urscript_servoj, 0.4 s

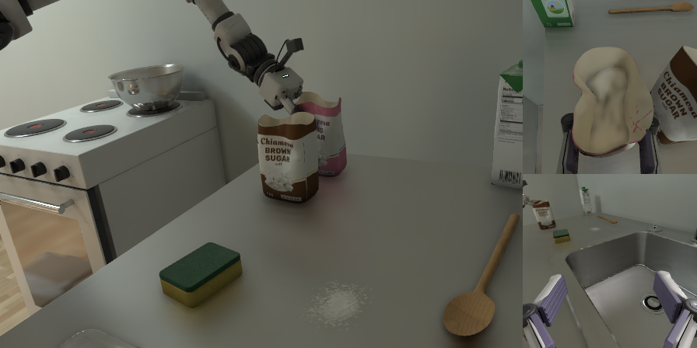R joints 103 39 79 79 -81 24, 614 -356 1009, 52 85 -7, 85 -53 -4, 96. L joints 130 56 93 93 -19 20, 636 532 1018, 80 -21 -56, -25 -97 0, 39. Torso joints 757. Camera 1024 -261 1272, -52 77 -37, 85 52 -11
servoj([1.7952, 0.6831, 1.3787, 1.3826, -1.4201, 0.4240]) # right
rq_move(0) # right
servoj([2.2668, 0.9850, 1.6176, 1.6209, -0.3392, 0.3510]) # left
rq_move(151) # left
set_torso([0.757])

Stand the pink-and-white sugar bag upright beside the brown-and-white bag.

servoj([1.7935, 0.6819, 1.3766, 1.3844, -1.4199, 0.4252]) # right
servoj([2.2366, 0.9874, 1.6139, 1.6055, -0.3694, 0.3500]) # left
rq_move(168) # left
